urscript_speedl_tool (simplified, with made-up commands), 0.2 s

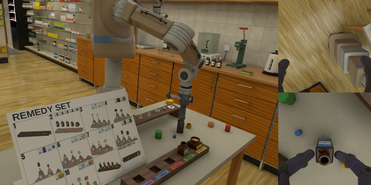R 239 485 1006, 0 100 -1, 13 1 99, 36, tips 0 -27 146, 0 26 146. L 124 129 1721, 0 100 0, 23 0 -97, 126, tips 0 75 146, 0 -74 147. Base. Camera 547, 2 33 94, 100 -6 0

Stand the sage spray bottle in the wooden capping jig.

right: speedl(in_tool([0.002, 0.003, 0.021, 0.00, 0.00, 0.00]), a=5)
right: rq_move(196)
right: set_thumb([0.000, 0.006, 0.009])
right: set_index([0.000, 0.011, 0.007])
left: speedl(in_tool([0.000, 0.000, 0.000, 0.00, 0.00, 0.00]), a=5)
left: rq_move(0)
left: set_thumb([0.000, 0.000, 0.000])
left: set_index([0.000, 0.000, 0.000])
set_base([0.000, 0.000, 0.00])
